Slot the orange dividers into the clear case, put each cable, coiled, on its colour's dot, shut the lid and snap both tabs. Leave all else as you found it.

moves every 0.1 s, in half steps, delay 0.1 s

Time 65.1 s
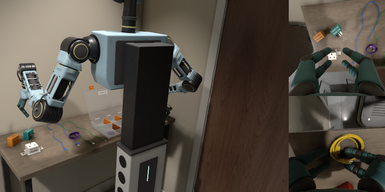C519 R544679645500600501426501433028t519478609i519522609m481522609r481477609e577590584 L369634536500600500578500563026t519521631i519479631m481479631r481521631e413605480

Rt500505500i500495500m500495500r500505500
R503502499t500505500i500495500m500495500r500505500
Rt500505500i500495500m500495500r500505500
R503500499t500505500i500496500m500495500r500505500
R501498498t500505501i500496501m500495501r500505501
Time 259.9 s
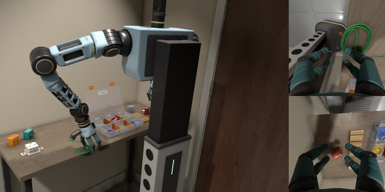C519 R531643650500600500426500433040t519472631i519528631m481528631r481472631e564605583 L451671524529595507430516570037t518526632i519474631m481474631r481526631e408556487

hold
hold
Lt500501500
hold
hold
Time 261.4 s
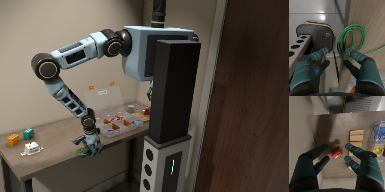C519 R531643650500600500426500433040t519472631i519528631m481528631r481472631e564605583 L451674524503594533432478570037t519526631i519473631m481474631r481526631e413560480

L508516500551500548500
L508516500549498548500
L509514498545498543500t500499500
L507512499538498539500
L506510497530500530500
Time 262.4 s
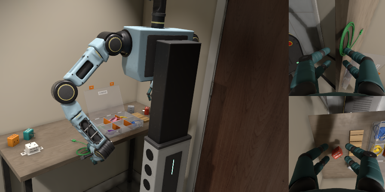C519 R531643650500600500426500433040t519472631i519528631m481528631r481472631e564605584 L451678524464557574458420542029t518522631i519477631m481478631r481522631e430583481

L496492504t500496500i500505500m500504500r500495500
L497494503t500495500i500505500m500504500r500495500
L497494503i500505500m500504500r500495500
L497494503t500496500i500505500m500504500r500495500
L498494504t500495500i500505500m500504500r500495500
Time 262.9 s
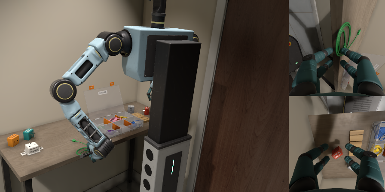C519 R531643650500600500426500433040t519472631i519528631m481528631r481472631e564605583 L450677525464557573458420542016t518516631i519484631m481483631r481516631e429582480

L500494503i500505500m500504500r500495500
L500494503t500495500i500505500m500504500r500495500
Lt500495500i500505500m500504500r500495500
L500498500501500501500t500495500i500505500m500504500r500495500
L500498500t500495500i500505500m500504500r500495500
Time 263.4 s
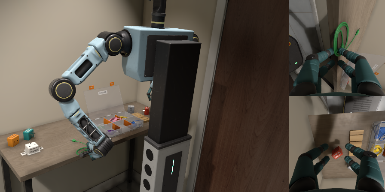C519 R531643650500600500426500433040t519472631i519528631m481528631r481472631e564605583 L450676526464557573458420542002t518509631i519491631m481489631r481508631e428581480

Lt501494500i500506500m500504500r500495500
Lt501493499i500507499m500502500r500495500
Lt501496498i500504498r500498499
Lt501492496i500511495m500507497r500492496
Lt501490495i500514494m500510496r500490495
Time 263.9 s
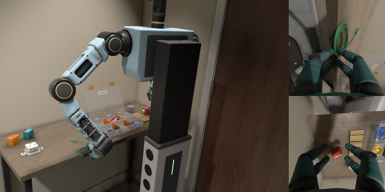C519 R531643650500600500426500433040t519472631i519528631m481528631r481472631e564605583 L449675526463557574458419541001t518508633i519491633m481491631r481505632e428581480

Lt500489495i500515494m500512495r500489495
L501500501t501488495i500516493m500512495r500488494
Lt501487494i500517492m500513494r500487493
Li500518492m500514494r500486493
Lt501489495i500514494m500510496r500490495
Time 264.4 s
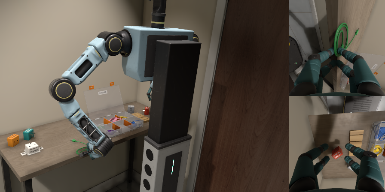C519 R531643650500600500426500433040t519472631i519528631m481528631r481472631e564605583 L449675526463557574458419542000t518508632i519491632m481492631r481504631e428581480

Lt501490496i500513495m500509497r500491496
Lm500509496
hold
L500496500
L498484504
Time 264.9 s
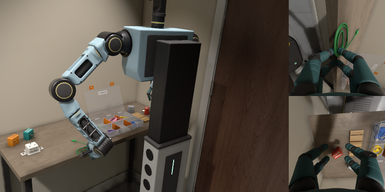C519 R531643650500600500426500433040t519472631i519528631m481528631r481472631e564605583 L449675526463557574458419541000t518508633i519491633m481492631r481504631e428581480

L495470507t501489495i500514494m500510496r500490495
L492458510t501488495i500515493m500511495r500488494
L488456511t501490495i500513494m500509496r500490495
hold
L497484506t501489495i500515494m500511495r500489495
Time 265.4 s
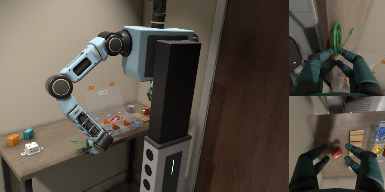C519 R531643650500600500426500433040t519472631i519528631m481528631r481472631e564605583 L448670527463557573458419542000t518508633i519491632m481492631r481504631e425576479

Lt501490496i500513495m500509496r500491496
Lt501491497i500510496m500507497r500493497
hold
L501500499i500511496
hold
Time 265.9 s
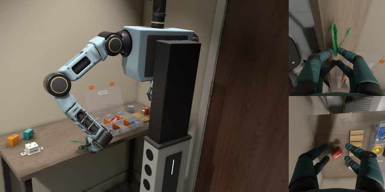C519 R531643650500600500426500433040t519472631i519528631m481528631r481472631e564605583 L448668528463557574458419542000t518507633i519491633m481492631r481504631e424575478

hold
hold
hold
hold
hold
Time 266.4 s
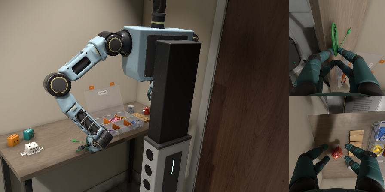C519 R531643650500600500426500433040t519472631i519528631m481528631r481472631e564605583 L448668528463557574458419541000t518507633i519491633m481492631r481504631e424575478

L491474511
L479450522499500499500
L469426534493498495500
L464418538483498491500i500512495r500492496
L470422538474496483500t501490495i500513494m500509496r500491495
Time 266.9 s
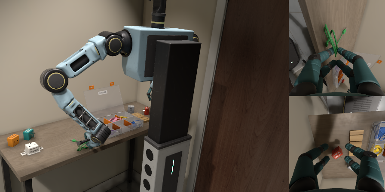C519 R531643650500600500426500433040t519472631i519528631m481528631r481472631e564605583 L444660531464559572457421543000t518507633i519491633m481492631r481504631e418565477

L473428538464496478500t501489495i500514494m500510496r500489495
L480432537459496472500t501488495i500516493m500511495r500488495
L480434537455496471500t501487494i500517492m500513494r500487494
L481436536455494471500i500518492m500514494r500486493
L489450529466496477500
